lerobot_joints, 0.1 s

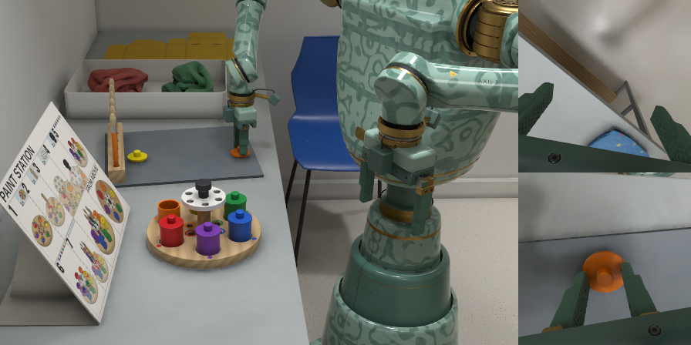R joints -6 86 -43 125 65 -60 82, 218 -399 33, 2 0 -100, 24 97 0, 36. L joints 95 73 -90 113 125 -109 75, 410 370 272, 1 0 -100, 0 100 0, 110. Torso joints 396. Base. Camera 1136 1109 843, -49 -75 -45, -84 54 1
{"right_j1.pos": -5.9, "right_j2.pos": 86.3, "right_j3.pos": -42.8, "right_j4.pos": 125.4, "right_j5.pos": 64.5, "right_j6.pos": -60.4, "right_j7.pos": 81.6, "right_grip.pos": 33, "left_j1.pos": 95.2, "left_j2.pos": 73.1, "left_j3.pos": -90.1, "left_j4.pos": 112.7, "left_j5.pos": 125.4, "left_j6.pos": -109.3, "left_j7.pos": 74.8, "left_grip.pos": 100, "t1.pos": 396.5, "forward.pos": 0.0, "left.pos": 0.0, "turn_left.pos": 0.0}

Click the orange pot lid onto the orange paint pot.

{"right_j1.pos": -5.9, "right_j2.pos": 86.3, "right_j3.pos": -42.8, "right_j4.pos": 125.4, "right_j5.pos": 64.5, "right_j6.pos": -60.4, "right_j7.pos": 81.6, "right_grip.pos": 7, "left_j1.pos": 95.2, "left_j2.pos": 73.1, "left_j3.pos": -90.1, "left_j4.pos": 112.7, "left_j5.pos": 125.4, "left_j6.pos": -109.3, "left_j7.pos": 74.8, "left_grip.pos": 100, "t1.pos": 396.5, "forward.pos": 0.1, "left.pos": -0.1, "turn_left.pos": 0.0}
